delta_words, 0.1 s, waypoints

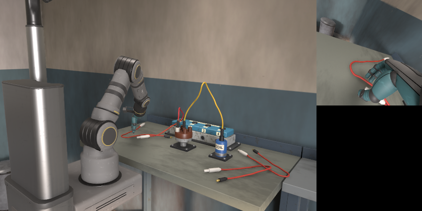R -128 407 1361, -13 99 -2, -14 0 99, 30, tips 13 18 104, 18 61 105, 3 60 105. Base. Camera 463, 0 19 98, 100 -1 0

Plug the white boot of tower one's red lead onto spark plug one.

R left 1 down 2 tipaway 0t500500500i500500500m500500500 B500500500
